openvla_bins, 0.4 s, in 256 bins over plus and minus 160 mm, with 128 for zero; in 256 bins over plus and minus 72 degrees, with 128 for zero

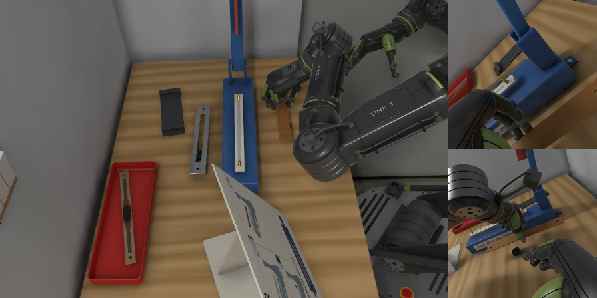R 364 -194 1046, -22 96 -16, -93 -16 32, 96, tips 15 -12 123, 21 106 124, 4 106 125, -13 107 122, -28 104 102. L 146 -120 1098, 3 68 73, 100 0 -4, 25, tips 15 -24 124, 24 -65 125, 6 -64 126, -10 -40 57, -21 -41 52. Base. Camera 839, -5 -63 -78

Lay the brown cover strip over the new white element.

128 129 128 128 128 128 255 128 128 128 128 128 128 128 128 128 128 128 128 128 128 128 78 147 83 130 128 130 29 128 128 128 128 128 128 128 128 128 128 128 128 128 128 128 128 128 128
